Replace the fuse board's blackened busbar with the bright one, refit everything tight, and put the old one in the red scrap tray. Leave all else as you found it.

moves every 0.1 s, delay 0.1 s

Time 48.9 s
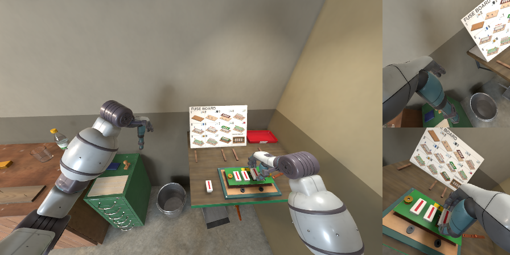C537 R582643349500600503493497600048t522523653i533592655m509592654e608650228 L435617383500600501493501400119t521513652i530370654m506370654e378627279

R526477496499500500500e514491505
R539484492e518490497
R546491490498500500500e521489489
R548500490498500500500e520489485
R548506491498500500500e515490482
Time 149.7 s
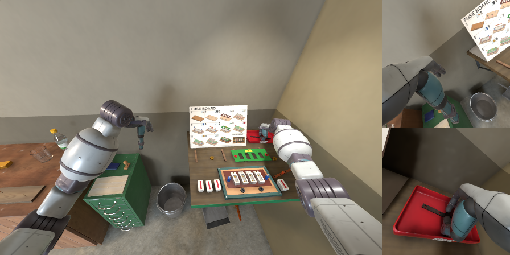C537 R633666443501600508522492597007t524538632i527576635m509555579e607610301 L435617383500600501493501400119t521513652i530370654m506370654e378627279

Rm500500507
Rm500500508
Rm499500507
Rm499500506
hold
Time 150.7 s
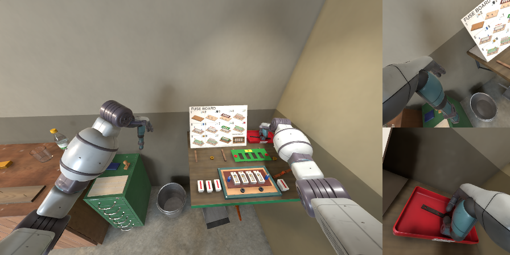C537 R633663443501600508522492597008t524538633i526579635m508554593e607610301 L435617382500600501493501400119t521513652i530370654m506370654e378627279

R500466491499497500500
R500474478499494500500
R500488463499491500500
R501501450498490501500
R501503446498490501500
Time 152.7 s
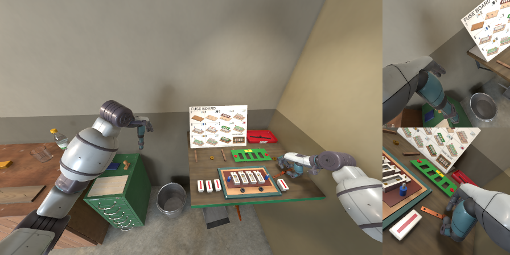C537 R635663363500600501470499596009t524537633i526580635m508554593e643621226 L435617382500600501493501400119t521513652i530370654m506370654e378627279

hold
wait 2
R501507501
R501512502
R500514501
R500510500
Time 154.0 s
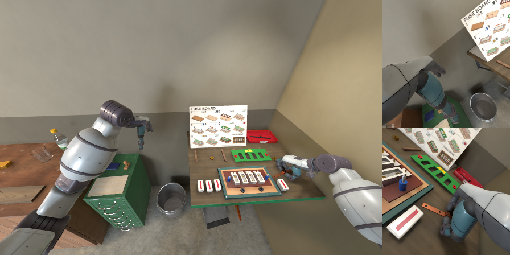C537 R635668364500600500471500596007t524539633i526579635m508554593e642623227 L435617383500600501493501400119t521513652i530370654m506370654e378627279

Ri500495500
Rt500502500i501495500
Ri500495500
Rt499498499i500499499
Rt500501498i500498498m500500498
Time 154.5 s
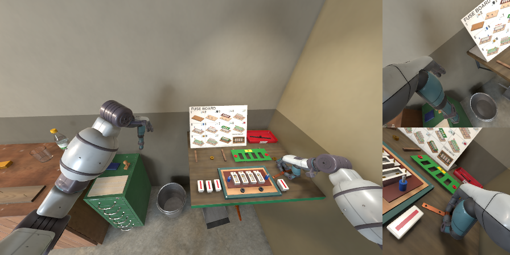C537 R635668364500600500471500596000t524543633i527573636m508554593e642623227 L435617383500600501493501400119t521513652i530370654m506370654e378627279

R500499500t500503498m500499496
R500491500
R497480500500501500500t501504499i501497499m500500496
R486472499501503500500m500500496
R472470498501506500500i501496499m500500496
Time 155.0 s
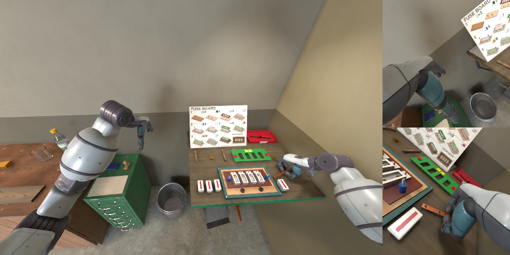C537 R634663364500600501472499596000t524543632i527573635m508554588e643621226 L435617383500600501493501400119t521513652i530370654m506370654e378627279

R460475497501507500500m500500496
R453481497501507500500m500500496e489513500
R449489496501506501500i500496498m500500496e484518501
R448492497501506501500
R449495497501507500500m500501497
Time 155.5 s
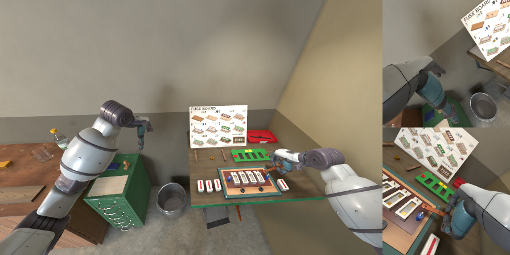C537 R612653362499600503483497599000t525543632i527572635m508554582e637628226 L435617382500600501493501400119t521513652i530370654m506370654e378627279

R449497497501507500500
R448500496501506501500
R449502497502506501500m500501499
R455506497502506500500
R462508497501506500500
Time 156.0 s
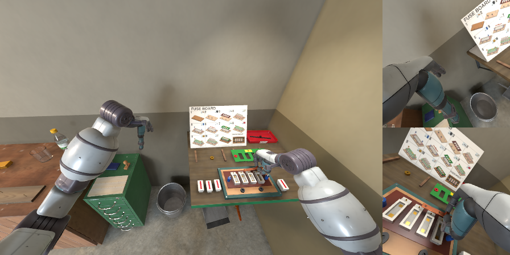C537 R585652360499600506496494600000t525543632i527572635m508555579e625639229 L435617383500600501493501400119t521513652i530370654m506370654e378627279

R473510498501505500500
R483511499501504500500
R492508499
hold
R500500500
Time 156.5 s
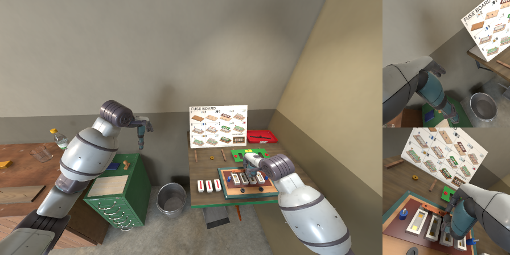C537 R575656359500600507503493600000t525543632i527572635m508555579e618644229 L435617382500600501493501400119t521513652i530370654m506370654e378627279

hold
hold
R500501500500499500500
R501502500
R501504500500499500500
R501506500
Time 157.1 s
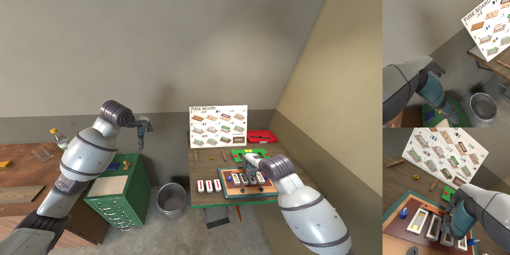C537 R575657359500600507502493600000t525543632i527572635m508555579e618644229 L435617383500600501493501400119t521513652i530370654m506370654e378627279

R500507500
R499506500
R499503500
hold
hold
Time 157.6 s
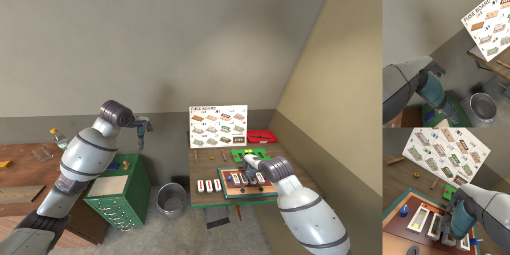C537 R575660359500600507501493600000t524543632i527572635m508555579e618644228 L435617383500600501493501400119t521513652i530370654m506370654e378627279

Rt500501500i500498499
Rt500499500i500499500
Ri500501500
Rt500499500
Rt500499500i500501500
Rt501498500i500501500
R500500500t500495500i499505499
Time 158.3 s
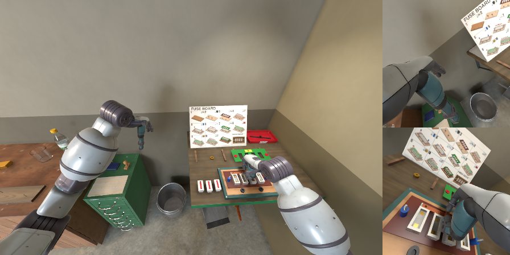C537 R575660359500600507501493600002t524542632i527574636m508555579e618644228 L435617383500600501493501400119t521513652i530370654m506370654e378627279

Rt501494500
hold
Rt501496500i500501500
Rt501497501
R500500500
R500495500t500499501
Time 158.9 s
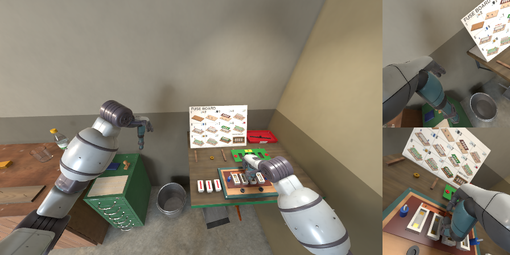C537 R575660359500600507501493600011t525536632i526579635m508555579e618644228 L435617383500600501493501400119t521513652i530370654m506370654e378627279

R500488500
R500481500t500501500m500500501
R500478500t500502500m500499506
R500482500m500498509
R500490500m500498509
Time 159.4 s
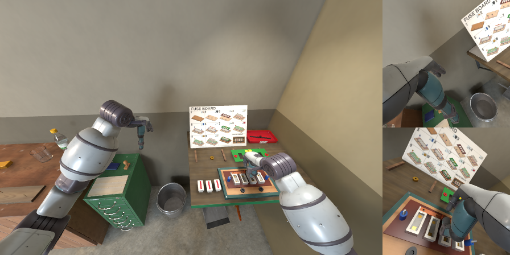C537 R575652359500600507501493600010t525536633i526579635m508555582e619642231 L435617383500600501493501400119t521513652i530370654m506370654e378627279

Rm500500507
Rm500501505
hold
Rt499499502i500502503m500501503
Rt500491511i498512513m499501515
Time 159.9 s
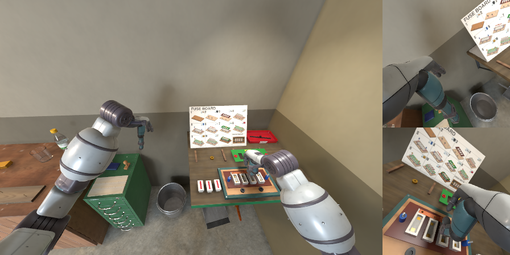C537 R575650359500600507501493600009t525537633i526579635m508554592e619642232 L435617383500600501493501400119t521513652i530370654m506370654e378627279

Rt500474520i501530520m498512539
Rt500461518i503543515m499546556
Rt498460509i507536505m501572546
Rt498473500i507517499m502563523
Rt498487498i505507498m502532503
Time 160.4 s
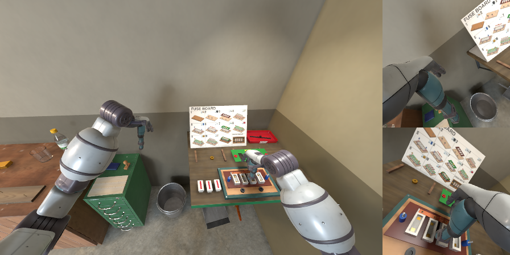C537 R575651359500600507501493600102t523494654i530625655m507608654e620642232 L435617383500600501493501400119t521513652i530370654m506370654e378627279

Rt498495499m501512499
hold
hold
R502492504t500504501i500494501m500495500
R506485510499499500500t500507502
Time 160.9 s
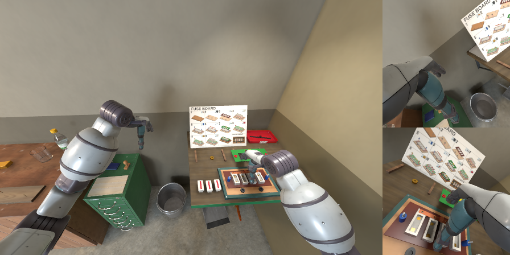C537 R575650359500600507501493600119t521486652i533629654m509630654e620642233 L435617383500600501493501400119t521513652i530370654m506370654e378627279

R515488524498498500500
R522497538498497500500t500505501i500498500m500500501
R526503545498497500500t500507502i500497501m500499501
R526505546498498500500t500501500i500501500m500499500
R526508545498498500500i500499500m500498499
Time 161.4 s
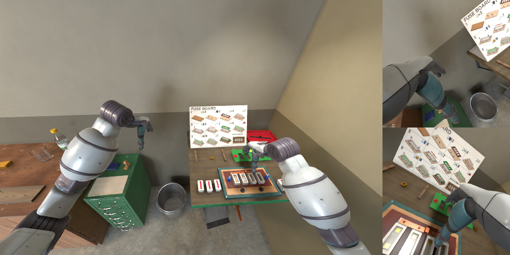C537 R585647375500600503497497600107t521496654i533622655m509625655e622636249 L435617382500600501493501400119t521513652i530370654m506370654e378627279

R524511543499498500500t500501500i500498500m500497500
R522515538499498499500t500503501m500496500
R518518531500498499500t500498499i500502500m500501500
R511520519500498500500m500502500
R505519509
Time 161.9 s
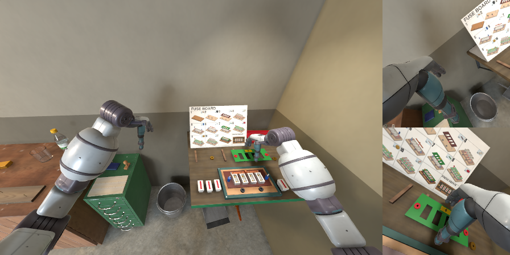C537 R595654395500600500493500600105t522496654i533622655m509622655e620632261 L435617382500600501493501400119t521513652i530370654m506370654e378627279

R501512502
Rt500499500
hold
hold
R499506500
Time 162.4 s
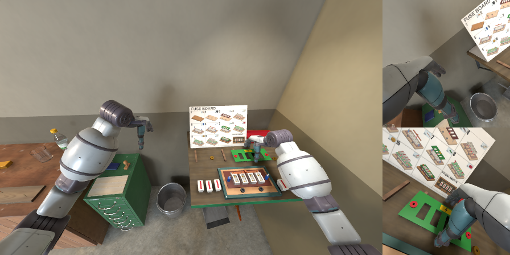C537 R596658396500600500492500600110t521492653i533623655m509623655e619633261 L435617383500600501493501400119t521513652i530370654m506370654e378627279

R498510500
R498512499500500499500
R499509500
R500506500
hold
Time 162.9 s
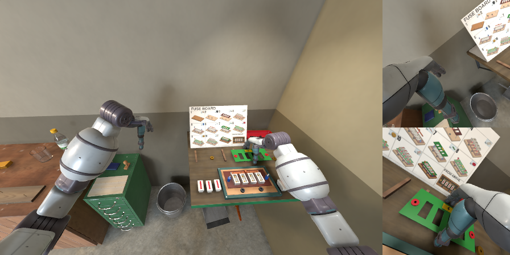C537 R595663396500600500492500600110t521492653i533623655m509623655e618634260 L435617383500600501493501400119t521513652i530370654m506370654e378627279

hold
Rt500502500i500499500m500499500
Rt500505500i500496500m500495500
Rt500505500
Rt500505500i500496500m500495500
Rt500505500i500496500m500495500
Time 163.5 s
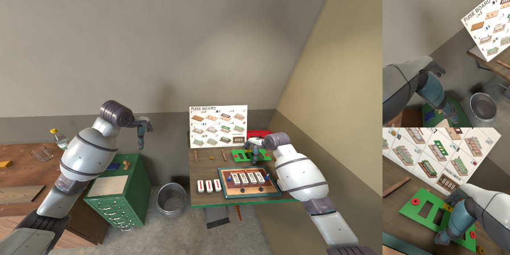C537 R595663396501600500493500600099t522498653i533618655m509618655e618634260 L435617383500600501493501400119t521513652i530370654m506370654e378627279

Rt500505500i500496500m500495500
Rt500501500i501501500m501500500
Rt500507501i500499500m500498500
Rt500515502i500495501m500495500
Rt500520501i499491501m500491500
R500499500t500518501
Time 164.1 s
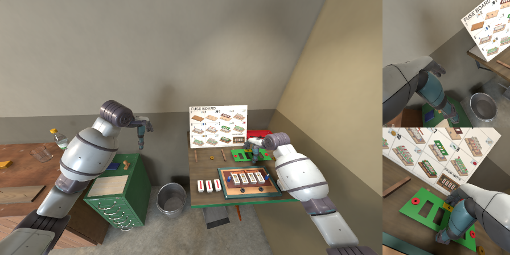C537 R595663396501600500493500600095t522501654i533617655m509617655e618634260 L435617383500600501493501400119t521513652i530370654m506370654e378627279

R500494500m500490500
R500487499i500491501
R497480494
R493477487
R489478478
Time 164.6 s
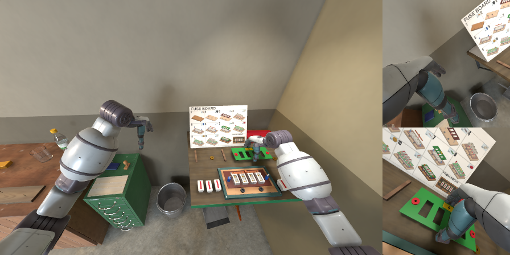C537 R594656393501600501493500600095t522502654i534617655m509617655e620633259 L435617382500600501493501400119t521513652i530370654m506370654e378627279

R486481471
R484485466
R483488464e503507477
R482492464499500501500
R481494464
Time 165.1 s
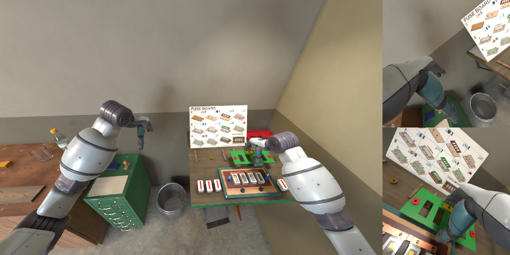C537 R586648376500600501493499600095t522502654i534617655m509617655e623636248 L435617382500600501493501400119t521513652i530370654m506370654e378627279

R482495464
R482497464
R484499467
R486500471
R489501476
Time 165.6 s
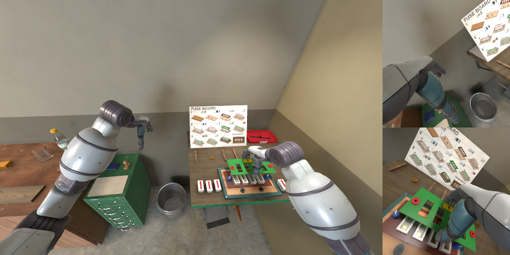C537 R578647358500600501493499600095t522502654i534617655m509617655e624638236 L435617382500600501493501400119t521513652i530370654m506370654e378627279

R490502480
R492503485
R494503490
R497502495
hold
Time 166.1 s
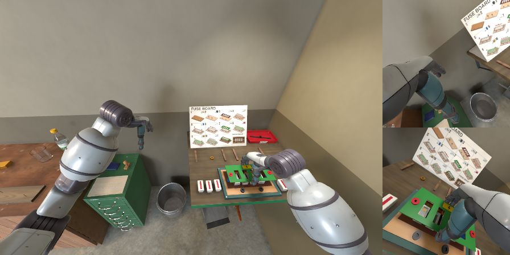C537 R575648351500600500493500600095t522502654i534617655m509617655e624639230 L435617382500600501493501400119t521513652i530370654m506370654e378627279

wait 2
R500501500
R500502500
R500505499500499499500
R500506500
R500505500500500500500
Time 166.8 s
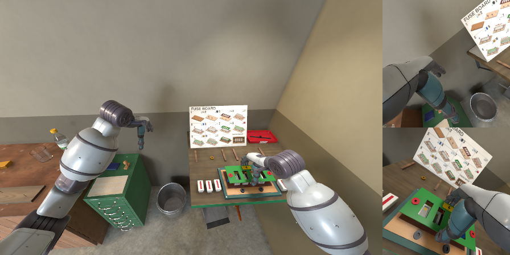C537 R575650351501600500492500600095t522502654i534617655m509617655e624639230 L435617382500600501493501400119t521513652i530370654m506370654e378627279

hold
hold
hold
R500503500
R500506500
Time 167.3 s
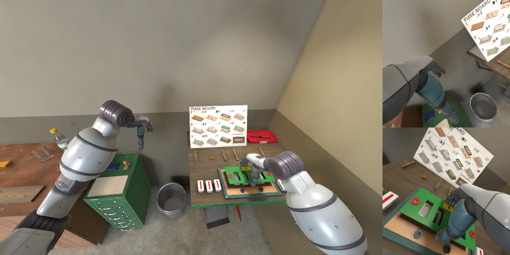C537 R575651351500600500492500600095t522502654i534617655m509617655e624640229 L435617382500600501493501400119t521513652i530370654m506370654e378627279

R500508500
R500507500
R500504500
hold
hold
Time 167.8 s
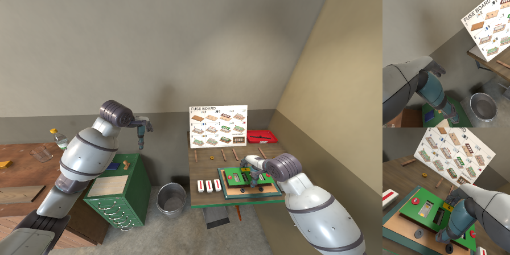C537 R575654351500600500493500600095t522502654i534617655m509617655e623640228 L435617382500600501493501400119t521513652i530370654m506370654e378627279

Rt501513501i500493501m499493500
Rt500504500i500498500m500497500
Rt500499500i500501500m500501500
hold
Ri500501500m500501500
Rt500500501i500501500m500501500
Rt500498500i500503500m500503500
Rt500496500i500504500m500504500
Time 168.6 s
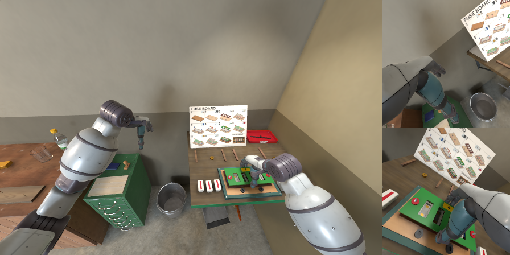C537 R575654351500600500492500600100t522499654i534620655m509619655e623640228 L435617382500600501493501400119t521513652i530370654m506370654e378627279

Ri500502500
Rt500497500
Rt500498500
Ri500501500
R500498500
R500491500t500499500
R501483501t500501500i500498500m500499500
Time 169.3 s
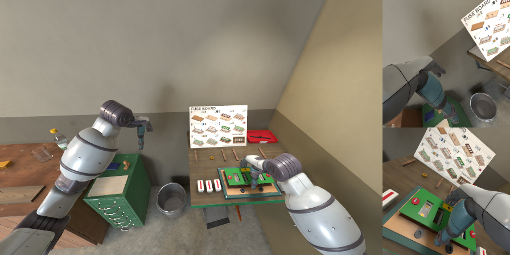C537 R575652351500600500492500600109t521494654i534623655m509622655e624640228 L435617382500600501493501400119t521513652i530370654m506370654e378627279

R506477504500502500500t500504500i500495500m500495500
R512477507499504500500t500508500i500492500m500492500
R522482513500505500500t500510500i500490500m500489500
R529491518500506500500t500510500i500489500m500489500
R534496521500506500500t500509500i500489500m500489500
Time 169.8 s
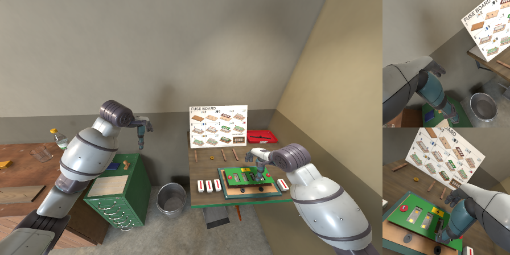C537 R583643356500600500499500600086t522504654i534611655m509611655e626637235 L435617382500600501493501400119t521513652i530370654m506370654e378627279

R534498521500505500500t500509500i500489500m500489500
R534499521500505499500t500509500i500489500m500489500
R534500521501505499500t500508500i500489500m500489500
R533501521501505500500t500508500i500489500m500489500
R533502520501505500500t500509500i500489500m500489500
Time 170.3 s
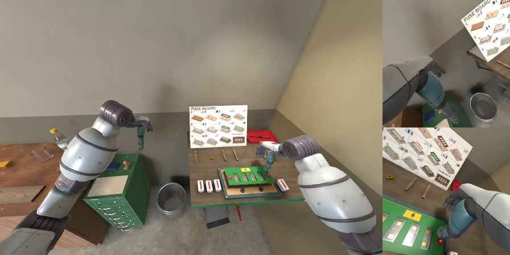C537 R600643368500600500508500600057t522517654i534594655m509594655e629633240 L435617382500600501493501400119t521513652i530370654m506370654e378627279

R533503520500505500500t500509500i500493500m500489500
R534504521500505500500t500510500i500494500m500495500
R534505521501505499500t500510500i500496500m500496500
R533507520501505499500t500504499i500496499m500497499
R532508520501505499500i500498500m500499500
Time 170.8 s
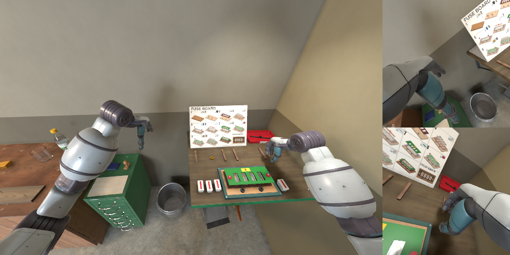C537 R618645379500600500517500599033t522530654i534584655m509584655e630630246 L435617382500600501493501400119t521513652i530370654m506370654e378627279

R532510520501505500500t500502500
R530514519501505500500t500506499i500498500m500498500
R527517516500505499500t500512498i499495499m500495498
R519519511500505499500t500501500i500501500m500501500
R511520507501504499500i500502500m500502500
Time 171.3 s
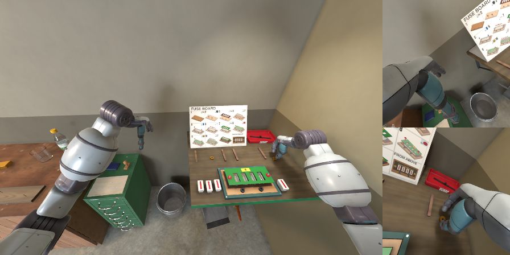C537 R632653388500600499526501597022t522538652i533580654m509580653e629629252 L435617382500600501493501400119t521513652i530370654m506370654e378627279

R504519503m500503501
R502515501
R500508500
hold
hold
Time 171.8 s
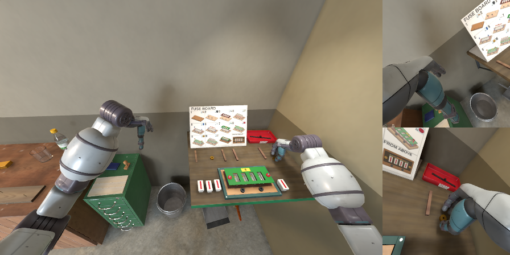C537 R633659389500600500528500596030t522533653i534583654m509583654e627631251 L435617382500600501493501400119t521513652i530370654m506370654e378627279

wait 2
R500506500
R501511500
R500513500
R500509500
R500505500
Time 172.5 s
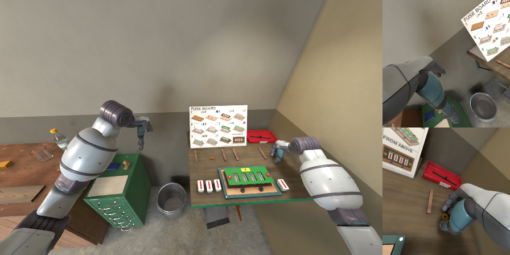C537 R633663389500600500528500596030t522533653i534583654m509583654e626632250 L435617382500600501493501400119t521513652i530370654m506370654e378627279

hold
hold
Rt500503500i500499500m500499500
Rt500506500i500496500m500495500
hold
Rt500505500i500496500m500495500
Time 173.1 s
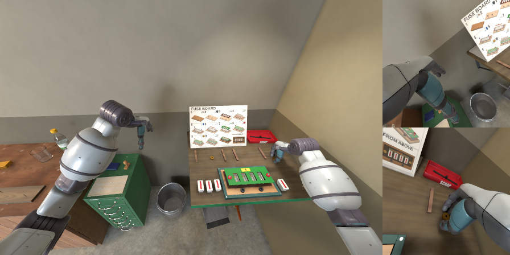C537 R633664389500600500528500596024t522536653i534581654m509581654e626632250 L435617382500600501493501400119t521513652i530370654m506370654e378627279

Rt500504500i500496500m500495500
Rt500504500i500496500m500495500
Rt499499500i500495500m501500500
Ri500495500m500501500
Rt500502499i499500500m500498499
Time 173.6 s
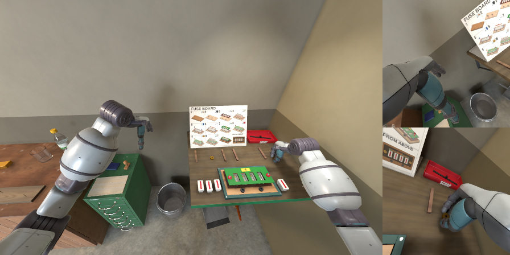C537 R633664389500600500528500596017t522539654i534575655m509577655e626632250 L435617382500600501493501400119t521513652i530370654m506370654e378627279

Rt501509498i499499499m499495499
Rt501512497i499499499m500494498
Ri500497498
R500498500t501511497i500496499
R499489499500499500500i500495499m499494498
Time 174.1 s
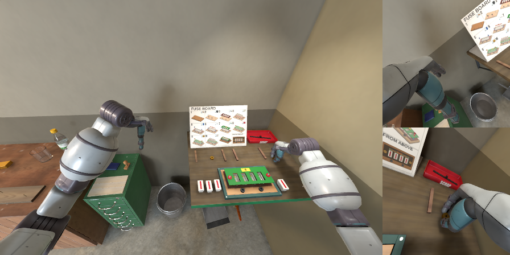C537 R633664389500600500528500596014t522541653i533575654m509576655e626632250 L435617382500600501493501400119t521513652i530370654m506370654e378627279

R496477496500497500500
R489469488500494500500
R481469478500491500500t500511497
R475474470499489501500t500512497i499495498m500493497
R471480465499488501500t501514496i499494498
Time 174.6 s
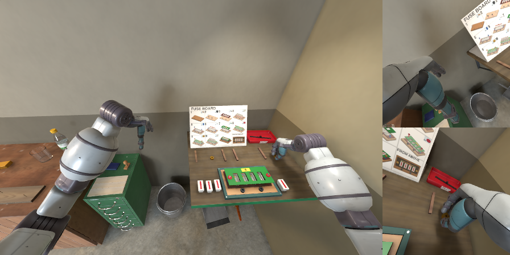C537 R628651382501600501518499598013t522541653i534575654m509576655e632629245 L435617382500600501493501400119t521513652i530370654m506370654e378627279

R469486463499488501500
R468490463499488501500
R467494462499488501500e505501471
R468496463499488501500e503501472
R471499466499489501500
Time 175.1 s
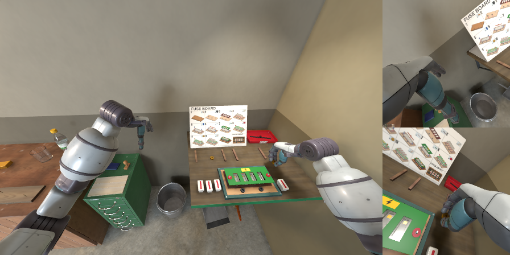C537 R612645363501600501497499600013t522541653i534574654m509575655e636629229 L435617382500600501493501400119t521513652i530370654m506370654e378627279

R475500470499489501500
R481504477499490501500
R486505484499492501500
R492504492499495501500
hold
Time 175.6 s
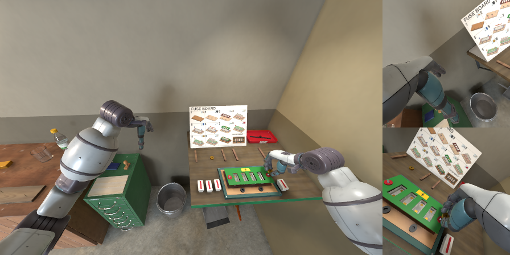C537 R602646351500600501480499598013t522541653i534574654m509575655e638628221 L435617383500600501493501400119t521513652i530370654m506370654e378628279

hold
hold
R501500500
R502501500
R501504500
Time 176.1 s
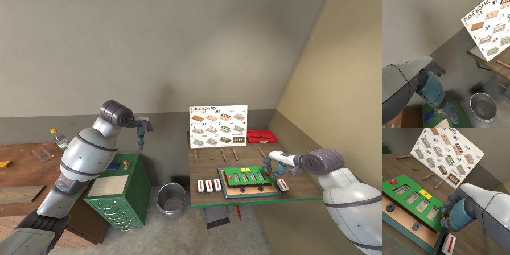C537 R602646351500600500479500598013t522541653i534574654m509576655e638628221 L435617383500600501493501400119t521513652i530370654m506370654e378627279

R500507501
R500507500
R500506500
hold
hold
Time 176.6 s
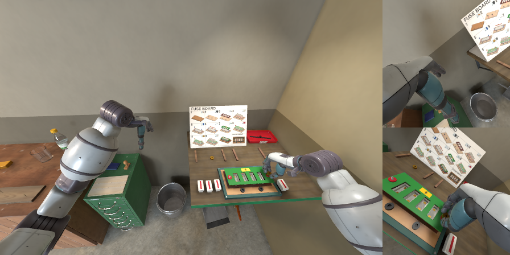C537 R602649351500600500479500598013t522541653i534574654m509575654e637629221 L435617383500600501493501400119t521513652i530370654m506370654e378627279

hold
R499501500500522499500t500516495i498493498m500491496e481519501
R499501500500545499500t501521493i498491497m499489495
R498501500501556499500t501522493i498490497
R499501500500557499500m499488495
